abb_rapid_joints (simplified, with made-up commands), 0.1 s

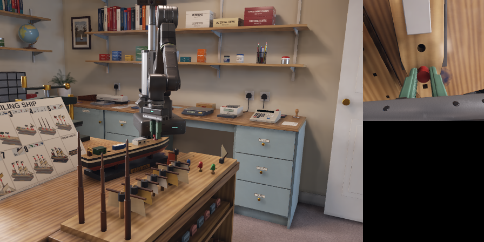R joints 8 45 91 -1 43 50, 530 -132 108, 0 -1 -100, -84 -54 0, 21. Torso joints 488. Base. Camera 1761 -412 403, -94 30 -18, 30 95 3
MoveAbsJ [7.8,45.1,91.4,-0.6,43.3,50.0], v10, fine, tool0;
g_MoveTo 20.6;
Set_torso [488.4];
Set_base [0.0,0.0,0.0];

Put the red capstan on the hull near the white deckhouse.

MoveAbsJ [7.8,45.5,91.4,-0.5,42.9,50.0], v30, fine, tool0;
g_MoveTo 12.8;
